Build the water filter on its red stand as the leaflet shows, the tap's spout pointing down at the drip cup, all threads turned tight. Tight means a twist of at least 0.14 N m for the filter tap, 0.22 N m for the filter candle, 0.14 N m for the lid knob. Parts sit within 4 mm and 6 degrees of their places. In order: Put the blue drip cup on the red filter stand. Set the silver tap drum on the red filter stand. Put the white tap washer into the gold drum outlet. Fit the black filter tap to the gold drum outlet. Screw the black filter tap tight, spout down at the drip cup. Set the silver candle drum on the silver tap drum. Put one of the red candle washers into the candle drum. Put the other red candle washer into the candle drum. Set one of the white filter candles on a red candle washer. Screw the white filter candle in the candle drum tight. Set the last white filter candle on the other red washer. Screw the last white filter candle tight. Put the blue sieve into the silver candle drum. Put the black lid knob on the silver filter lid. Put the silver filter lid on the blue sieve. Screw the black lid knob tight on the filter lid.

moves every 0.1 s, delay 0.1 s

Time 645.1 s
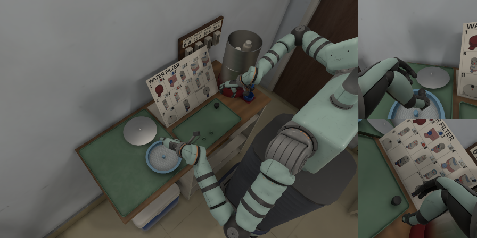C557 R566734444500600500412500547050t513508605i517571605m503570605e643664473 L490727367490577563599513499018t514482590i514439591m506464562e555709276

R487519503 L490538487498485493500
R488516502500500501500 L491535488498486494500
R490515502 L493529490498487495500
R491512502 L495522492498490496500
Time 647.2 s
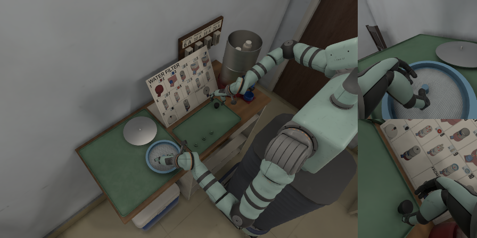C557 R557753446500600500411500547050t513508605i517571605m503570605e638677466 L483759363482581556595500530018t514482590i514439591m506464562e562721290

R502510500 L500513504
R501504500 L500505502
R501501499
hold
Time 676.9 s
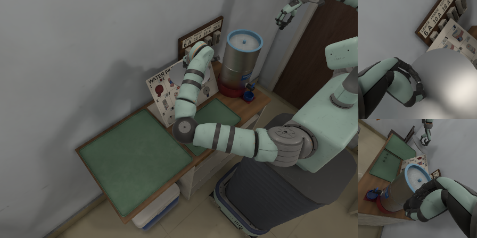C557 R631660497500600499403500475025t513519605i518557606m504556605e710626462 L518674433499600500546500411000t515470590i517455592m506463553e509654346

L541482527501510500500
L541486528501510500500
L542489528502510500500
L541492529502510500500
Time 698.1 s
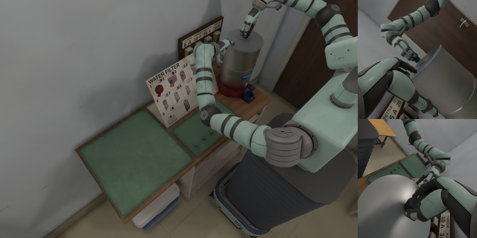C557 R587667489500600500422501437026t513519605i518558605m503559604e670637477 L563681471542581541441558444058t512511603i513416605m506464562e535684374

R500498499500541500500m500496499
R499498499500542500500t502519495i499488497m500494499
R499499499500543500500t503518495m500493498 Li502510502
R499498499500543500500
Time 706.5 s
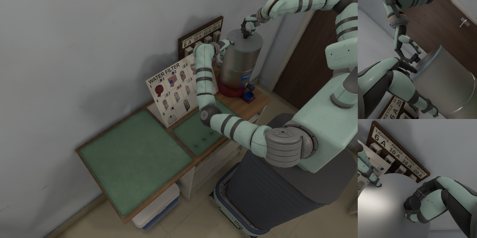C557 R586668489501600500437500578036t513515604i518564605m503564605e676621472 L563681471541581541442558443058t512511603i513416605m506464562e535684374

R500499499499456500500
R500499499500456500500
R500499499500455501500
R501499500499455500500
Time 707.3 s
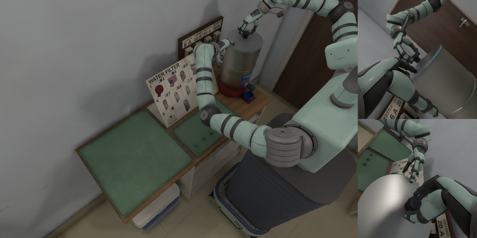C557 R586667488500600500403500476038t513514604i518565605m503565605e678634476 L563681471541581541442558443058t512511603i514416605m506464562e535684374

hold
hold
R501499499501479499500t500505500i500495500m500495500
R501499499501460499500
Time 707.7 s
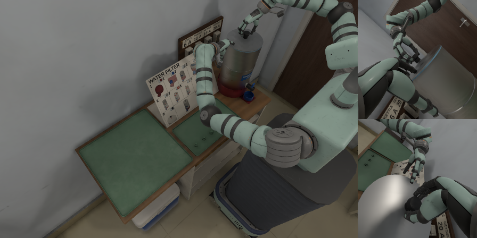C557 R587667488500600500407500463036t513515604i518564605m503564605e675635476 L563681471541582541442558443058t512511603i513417605m506464562e535684374

R499499500500464500500t500505500i500495500m500495500
R499499499500477500500t500504500i500495500m500499500
Rt500501500i500498500m500499500
R501498498500503500500t500508499i500494499m500497499
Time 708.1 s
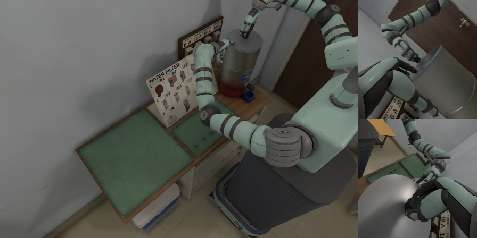C557 R587668488500600500427500431028t513519605i518559606m503560606e667638477 L563681471541581541442558443058t512511603i513416605m506464562e535684374

R501499499500520500500t501516496i500491497m500494498
R500499500500536499500t502519495i500489497m500494498e527490497
R500499500500542500500t502519495i499488497m500492498
R500499499501542500500
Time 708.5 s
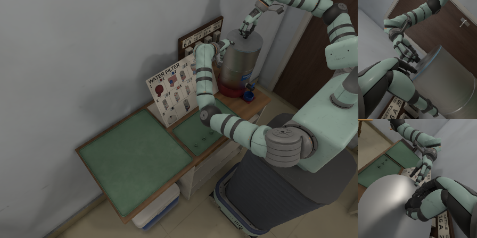C557 R587668488501600500404501470024t512522604i518557605m503559605e676634476 L563681471541581541442558443058t512511603i513416605m506464562e535684374

R500499500500543500500
R500499500500543501500t502516496i499489497
R500499500500543500500t502513496i500490497m501494498
R500499501500543500500t501510497i500492498
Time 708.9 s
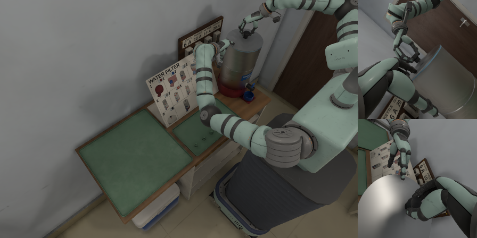C557 R586668488501600499406501534024t513522604i518558605m503559605e681627474 L563681471541582541442558443058t512511603i513416605m506464562e535684374

R501499501501543500500t501509498i500493498m501495499
R501499500501543500500t501508498
R501499500500543500500t501510497i499493498e474478494
R501499500500543500500t501511497i499492498m500495498
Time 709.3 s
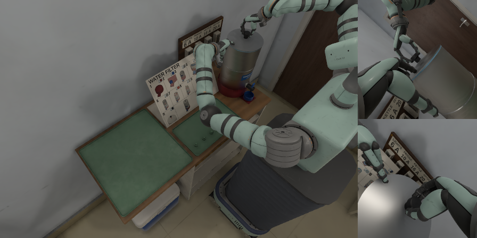C557 R586668489500600499446501584025t514521604i519557605m504559606e674619471 L563681471541582540442558443058t512511603i513416605m506464562e535684374

R501499500501544500500t500513497m500494498
R501499500501543500500t500515496i499490497
R501499500500543500500t500517495i499489497m500494498
R501499500500540500500
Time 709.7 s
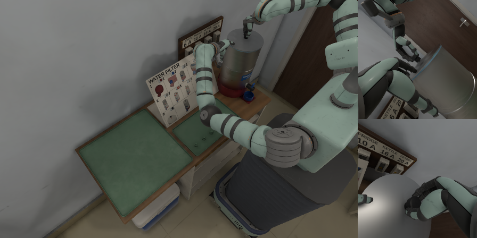C557 R586668489500600499509501600024t514521604i519557605m503558605e659610466 L563681471541582540442558443058t512511603i513415605m506464562e535683374

R501498499501525500500
hold
R502499499500501500500
hold
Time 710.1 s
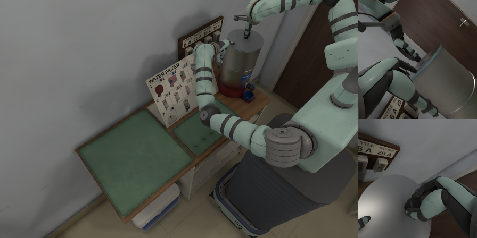C557 R586668489500600500531500595024t514521604i519557605m503558605e653607463 L563681471541582540441558443058t512511603i513415605m506464562e535683374

R501499500500499500500t500513497i499492498m500496499
R501499499500496500500t500504499i500497499m500498499
R501499499500490500500t500499500i500501500m500501500
R501499499499475500500t500499500i500501500m500502500
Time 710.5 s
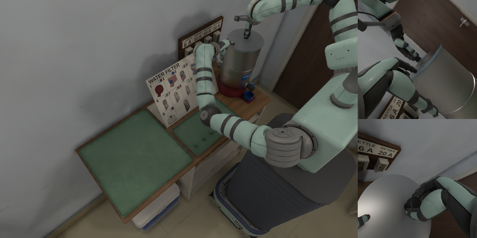C557 R586668489500600500524500597026t515520604i519558605m503558605e654608464 L563681471541582540442558443058t512511603i513415605m506464562e535683374

R500499499499462500500t499498500i500502500m500502500 Li500511502
R500499499500456500500t499498500i500502500m500503500
R501499499500455501500t499495500i500505500m500505500
R500498499500455501500t499496500
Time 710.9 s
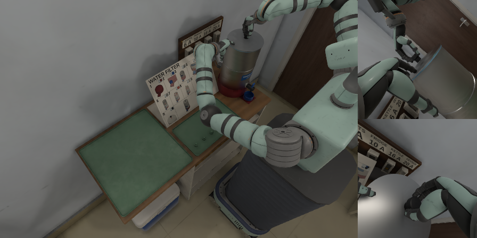C557 R587668489501600499463501593032t514517604i519561605m503562605e670617471 L563681471541582540442558443058t512511603i513416605m506464562e535683374

R500498499500455501500t499497500i499504500
R500499499500454500500
R499499499500454500500
R499498499500455501500
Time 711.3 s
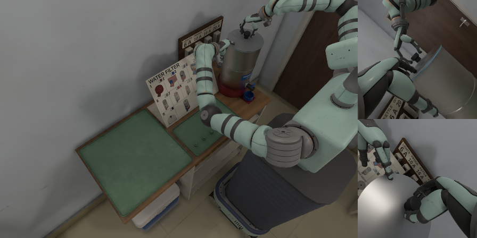C557 R587668488502600500412502548038t513514604i518564605m503565605e680625473 L563681471541582541442558443058t512511603i513416605m506464562e535683374

R500498499499455501500
R500498499499455501500
R499498499500459501500
R499499499500474501500
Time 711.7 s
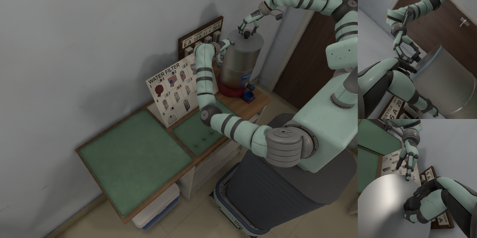C557 R587667489501600500401501483038t513514604i518564605m503565605e678633476 L563681471541582541442558443058t512511603i513416605m506464562e535683374

hold
hold
hold
hold
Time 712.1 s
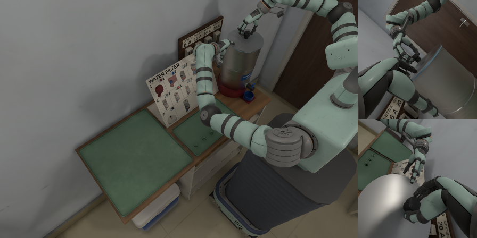C557 R587668488500600500403500476038t513514604i518564605m503565605e678634476 L563681471541582541442558443058t512511603i513416605m506464562e535684374

R500499499
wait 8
R500499499501478499500t499502500i500499500m500499500
R500499498501459499500t499506500i500495500m500495500
R498499498500464500500e471506502 Le501500501
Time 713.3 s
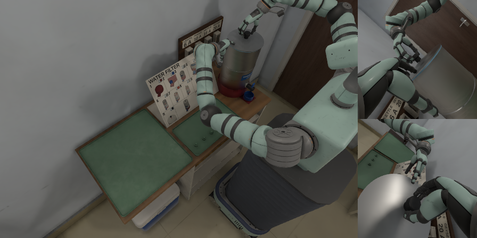C557 R587668488501600501411501455036t513515604i518564605m503564605e671637477 L563681471541582541442558443058t512511603i513416605m506464562e535683374

R498498499500477500500t500505500i500495500m500495500
Rt501500500i500498500m500498500
R501498498500503500500t500505499i500498500
R500499498500521500500t500512497i500494499m500498499
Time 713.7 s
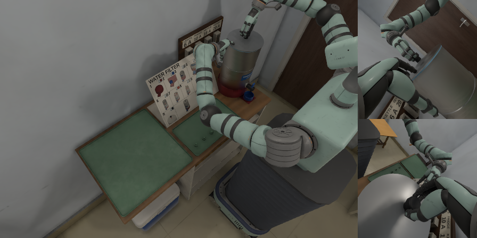C557 R587668489500600501427501432029t513518605i518559605m503559605e667637477 L563681471541582541442558443058t512511603i513416605m506464562e535684374

R500499498500536500500t501514497i500493498
R500498499500542500500t502509498i500496499
R499498499500542500500t503510498i499495499
R498499499500542500500t503512497i499493498m501498499
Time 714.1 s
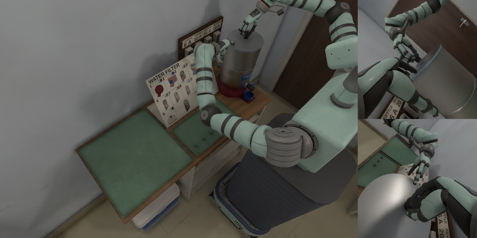C557 R587668489501600500402501479025t512520604i518559605m503559605e679633476 L563681471541582541442558443058t512511603i513416605m506464562e535684374

R498499499500542500500t503514497i499491498m501497499e510480493
R499498499500542501500t503516496i500490497
R499498499500543501500t503517495m500496499 Li501510502
R499499499500543500500t503518495i499488497m500494499
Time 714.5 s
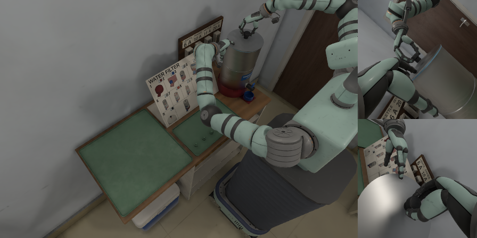C557 R587668489501600500409501542025t512521604i518558605m504558604e681624473 L563681471541582541442558443058t512511603i512416605m506464562e535684374

R499499499500543499500
R499498500500543499500
R499499500501543499500
R500499500501543499500 Li502510502
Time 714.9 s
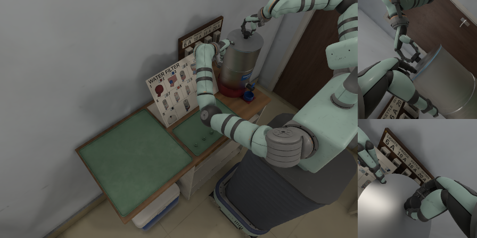C557 R587668489500600499453501588024t512521604i517558605m504557605e671616471 L563681471541582541442558443058t512511603i513416605m506464562e535684374

R500499500500543499500
R500499500500543499500
R500498500501540499500
R500498499501525499500
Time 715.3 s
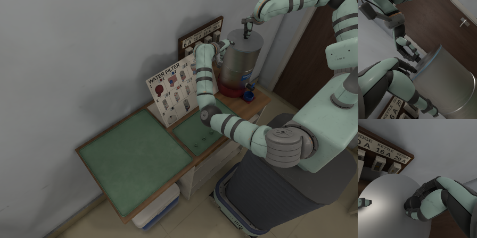C557 R587668489499600499516501599024t513521604i517558605m504557605e655608465 L563681471541582541442558443058t512511603i513416605m506464562e535684374

R501499499500509499500
Rt504517495i500489497m500496498
Li500511502
Rt503516496
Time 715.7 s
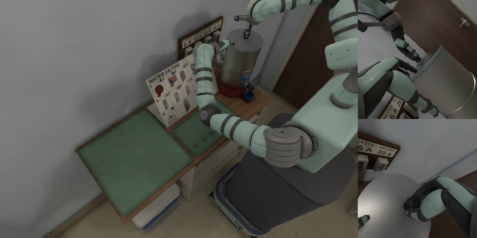C557 R587668489500600499531501595024t513521604i518558605m503557605e653607464 L563681471541582541442558443058t512511603i514416605m506464562e535684374

hold
R500498500500499500500t501512497i499493498m500497499
R500498500500496500500t500503500i500498500m500499500
R500499499500488500500t500499500i500501500m500501500
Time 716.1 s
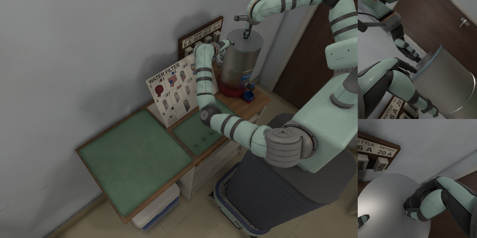C557 R587668489500600499529501596025t514520604i518558605m503557604e653608464 L563681471541582541442558443058t512511603i513416605m506464562e535684374

R500499499500473500500t500499500i500502500m500502500
R500499499500460500500t500498500i500502500m500502500
R501499499500456500500t500498500i500502500m500503500
R501499499500456500500t500495500i500504500m500505500e536521511
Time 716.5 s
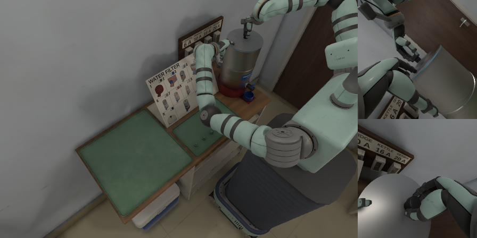C557 R586668489501600499484501599029t514518605i518561605m503560605e667615470 L563681471541582541442558443058t512511603i513416605m506464562e535684374

R500499498500455501500t499496500
R500498498499455501500 Li501510502
R500498499499455500500
R500499499499455500500
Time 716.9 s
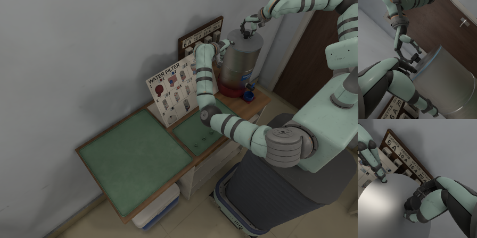C557 R587668488501600500425501566037t513514605i518564605m503564605e679623473 L563681471541582541442558443058t512511603i513416605m506464562e535684374

R500499499499456501500
R500499499499456501500
R500499499500455500500
R500499499500460500500
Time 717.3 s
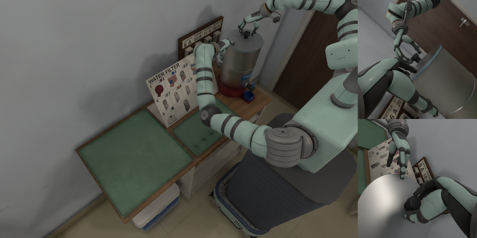C557 R587668489501600500400501504037t513514605i518564605m503564605e680631475 L563681471541582541442558443058t512511603i513416605m506464562e535684374

R499499498500477501500
hold
hold
hold
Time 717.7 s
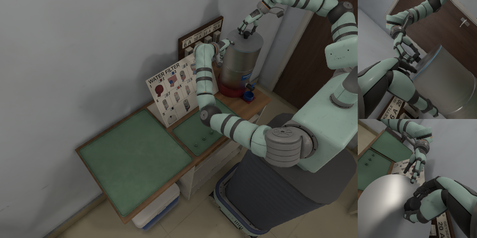C557 R587668488500600500403500475037t513514605i518564605m503564605e678634476 L563681471541582541442558443058t512511603i513416605m506464562e535684374

R501499499500479499500t500506500i500495500m500496501
R500499500500460499500e470508503
R499500500500464500500t500506500i500495500m500495500
R499499499500477500500t500502500
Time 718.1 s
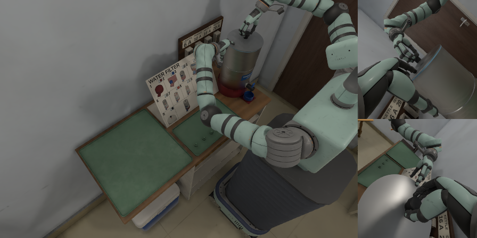C557 R587668489500600500419500442029t513519605i518560605m503561606e669636477 L563681471541582541442558443058t512511603i513416605m506464562e535684374

R500498498t500506499i500497499e490508501
R500498498500503500500t500513497i500493498m500497499e500507501 Le502499501
R500499498500521500500t500517496i500491498m500496499e515503501
R500499498500536499500t501516496
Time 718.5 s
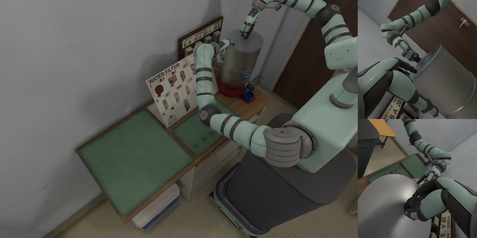C557 R587668489500600500422500437025t513520605i518558605m503559605e670638477 L563681471541582541442558443058t512511603i513416605m506464562e535684374

R500499499500542500500t502518495i499490498m501494499
R499499499501542500500t503519494i499489497m501494498
R499499499501542500500t503518495
R499499500500543500500t503517495
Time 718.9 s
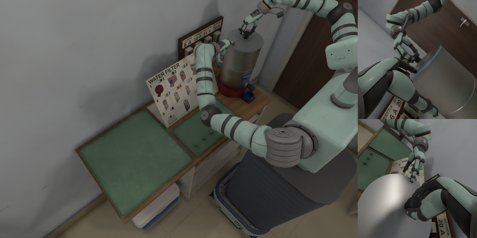C557 R587668488501600501400501495024t513521604i518558605m504559605e680632475 L563681471541582541442558443058t512511603i513416605m506464562e535684374

R499499500500543500500m500494498
R500499500500543500500
R500499500500543501500t502516496i499490498m500495499
R500499500500543501500
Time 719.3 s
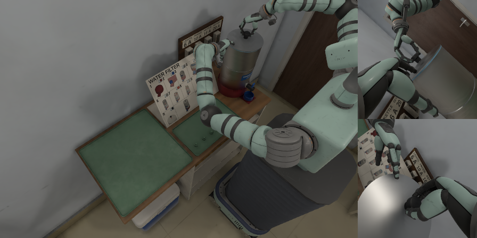C557 R587668489501600500417501556024t514521604i518558605m504558605e679625473 L563681471541582541442558443058t512511603i513416605m506464562e535684374

R500499500500543500500t502515496
R500499500500543500500i499490497
R500499500500543500500t501513497i499492498m500496499e465478491
R500499500500542500500t500512497
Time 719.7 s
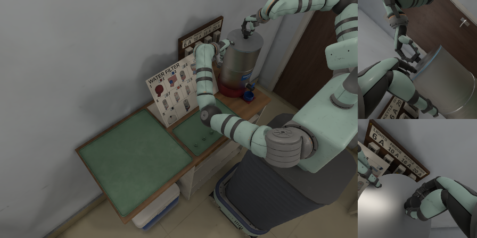C557 R586668489500600499469501595024t514521605i518558605m504558605e667616470 L563681471541582541442558443058t512511603i513416605m506464562e535684374

R501499500500543500500t500511497i499493498m500497499e460475483
R501499500500540500500
R501498499501525500500
Rt501513497
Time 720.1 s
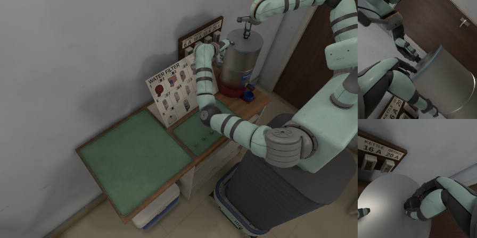C557 R586668489500600499528501596025t514520605i518558605m503558605e653608464 L563681471541582540442558443058t512511603i513415605m506464562e535684374

Rt501515496i500491498m500496499 Li500511502
Rt501516496i500490498
Rt501514496i500492498
R501499500500497500500t500506499i499497499m500499499
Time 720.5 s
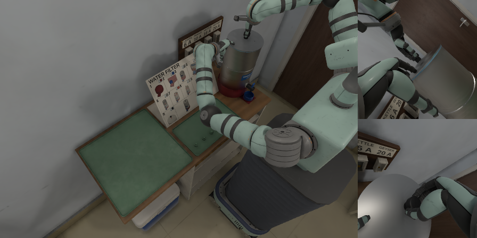C557 R587668489500600500531500595024t514521605i518558605m503558605e653608464 L563681471541582540441558443058t512511603i513416605m506464562e535684374

R501499500500492500500t500499500i499501500m500501500
R501499499499479500500t500499500i499502500m500502500
R500499499499464500500t499498500i500502500m500502500
R501499499500456500500t499498500i500502500m500503500
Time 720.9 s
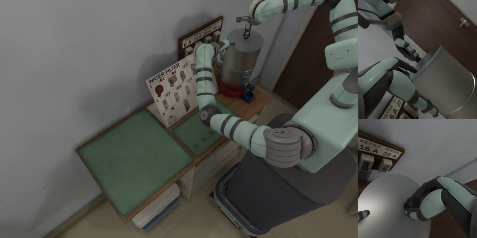C557 R586668489500600499508501600028t515519605i517560605m503559605e661612468 L563681471541582540442558443058t512511603i513416605m506464562e535684374

R501499499500455500500t499495500i500504500m500505500
R500499499500455501500i500505500
R499498499500455501500t499497500i500503500
R499498499500454500500
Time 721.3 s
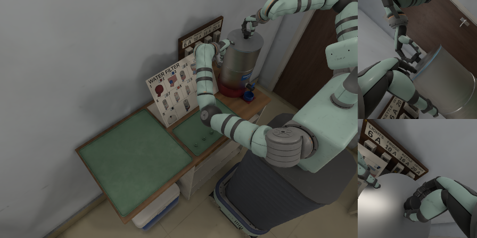C557 R587668489501600500443501582037t514515605i517564605m503564605e676621472 L563681471541582541442558443058t512511603i513416605m506464562e535684374

R500499499499454500500
R500499499499455501500
R500498499500455501500
R500498499500455501500
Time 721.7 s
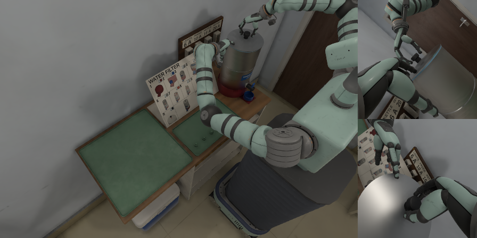C557 R587668489502600500404502527038t513514605i518565605m503564605e681629474 L563681471541582541442558443058t512511603i513416605m506464562e535684374

R500499499499457501500
R499499498500471501500
R499499498500488500500
hold
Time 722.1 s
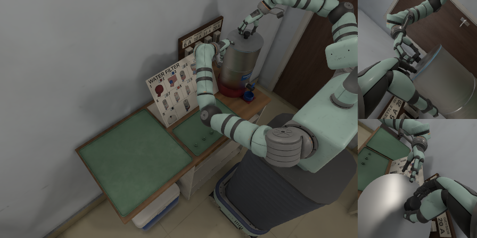C557 R587668489500600500403500476038t513514605i518565605m503564605e677635476 L563681471541582541442558443058t512511603i513416605m506464562e535684374

hold
hold
hold
hold
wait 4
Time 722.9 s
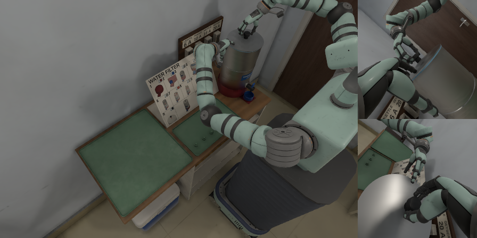C557 R587668488501600500403501476038t513514605i518565605m503564605e677635476 L563681471541582541442558443058t512511603i513416605m506464562e535684374

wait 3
R500498499500479500500t499503500i500499500m500499500
R500498499500460500500t499506500i500495500m500495500
R499499499500464501500
R499499499500477501500t500506500i500495500m500495500
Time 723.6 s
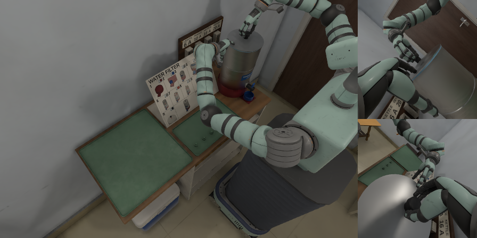C557 R587668489500600500422500438030t513518605i517561605m503561605e669638477 L563681471541582541442558443058t512511603i513416605m506464562e535684374

Rt500501500i500498500m500498500 Li501510502
R500498498501503499500t500505499i500498500
R500499499501520499500t500512497i500494499m500498499e514493499
R499499499500536500500t501519494i500490497m501496498
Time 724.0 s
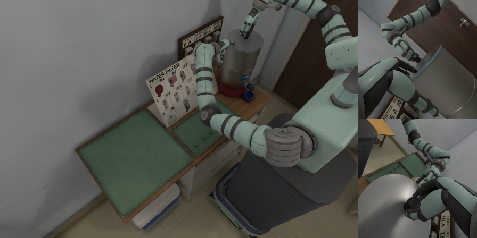C557 R587668489501600501419501442026t512520605i518559605m503559605e670637477 L563681471541582541442558443058t512511603i513416605m506464562e535684374

R500498498500542500500t502519494i500490497
R499498499500542500500t503519495i499488497m500494499
R498498499500542501500
R499498499500543501500
